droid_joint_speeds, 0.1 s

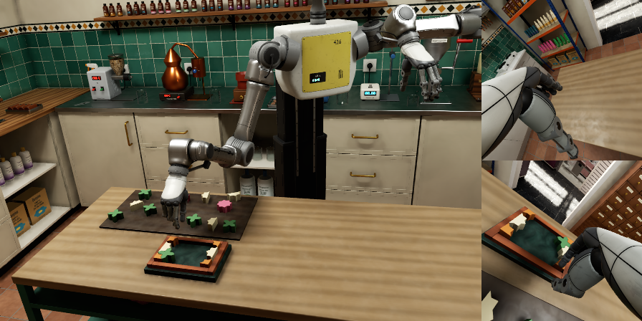R joints 5 21 46 100 15 -80 -4, 414 -706 921, 1 -1 -100, 80 -60 1, 12, tips 15 31 134, 16 71 135, 7 47 80, -11 44 71. L joints 89 49 -67 132 64 -97 98, 564 46 1263, 0 0 -100, -100 0 0, 104, tips 9 10 133, 25 -112 135, 6 -113 135, -11 -113 131. Torso joints 856. Base. Camera 1588 -875 1631, -87 29 -40, 34 94 -7

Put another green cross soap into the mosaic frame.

[-0.34, -0.35, 0.22, 0.59, 0.14, -0.21, -0.21, 0.88, 0.000, 0.000, 0.000, 0.000, 0.000, 0.000, 0.000, 0.000, 0.000, 0.000, 0.000, 0.000, -0.01, 0.00, -0.01, 0.00, -0.01, 0.01, 0.00, 0.00, 0.000, 0.000, 0.000, 0.000, 0.000, 0.000, 0.000, 0.000, 0.000, 0.000, 0.000, 0.000, 0.005, 0.000, 0.000, 0.00]
